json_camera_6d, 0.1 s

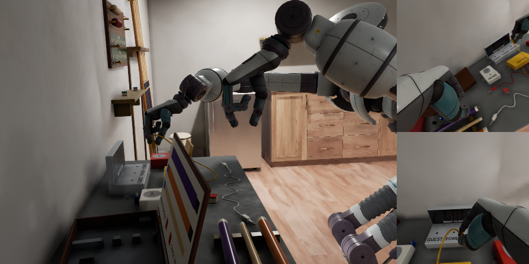R -162 27 1338, -12 93 -34, -97 -3 24, 0, tips 18 43 153, 25 70 155, 9 56 78. L 111 -32 906, 4 98 20, 100 -5 4, 13, tips 21 -34 153, 23 -82 155, 9 -54 93. Base. Camera 441, -4 -98 -20
{"right": {"position": [-0.162, 0.027, 1.338], "rotation": [-0.209, -0.363, -0.908, -0.971, -0.034, 0.237], "gripper": 0.000, "thumb": [0.018, 0.043, 0.153], "index": [0.025, 0.070, 0.155], "middle": [0.009, 0.056, 0.078]}, "left": {"position": [0.111, -0.032, 0.906], "rotation": [-0.049, -0.198, 0.979, 0.998, -0.053, 0.039], "gripper": 0.013, "thumb": [0.021, -0.034, 0.153], "index": [0.023, -0.082, 0.155], "middle": [0.009, -0.054, 0.093]}, "base": [0.000, 0.000, 0.000]}

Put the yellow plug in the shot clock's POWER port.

{"right": {"position": [-0.194, 0.042, 1.318], "rotation": [-0.196, -0.518, -0.832, -0.969, -0.031, 0.247], "gripper": 0.000, "thumb": [0.024, 0.060, 0.147], "index": [0.027, 0.054, 0.149], "middle": [0.009, 0.056, 0.078]}, "left": {"position": [0.111, -0.032, 0.906], "rotation": [-0.049, -0.198, 0.979, 0.998, -0.053, 0.039], "gripper": 0.013, "thumb": [0.022, -0.034, 0.154], "index": [0.023, -0.082, 0.155], "middle": [0.009, -0.054, 0.093]}, "base": [0.000, 0.000, 0.000]}
